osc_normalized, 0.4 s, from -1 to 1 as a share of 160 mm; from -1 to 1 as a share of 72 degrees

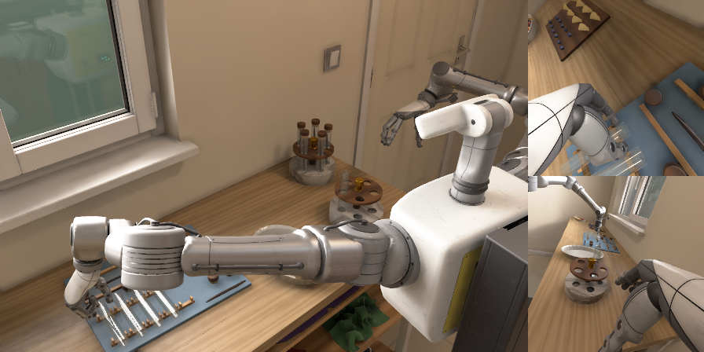R 560 -365 1025, -24 28 -93, 35 92 18, 104, tips 9 -10 133, 25 112 135, 6 113 135, -11 113 131. L 511 675 882, 5 -41 -91, 12 -90 41, 18, tips 15 -27 134, 17 -75 135, 7 -47 80, -11 -44 71. Base. Camera -424 741 1799, 73 -42 -54, -51 -86 -1

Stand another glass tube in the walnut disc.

[0.000, 0.000, 0.000, 0.000, 0.000, 0.000, -1.00, 0.000, 0.000, 0.000, 0.000, 0.000, 0.000, 0.000, 0.000, 0.000, 0.000, 0.000, 0.000, 0.000, 0.000, -0.032, 0.000, 0.000, 0.000, 0.69, -0.001, -0.020, 0.000, -0.005, 0.014, 0.000, 0.000, 0.000, 0.000, 0.000, 0.000, 0.000, 0.000, 0.000, 0.000]
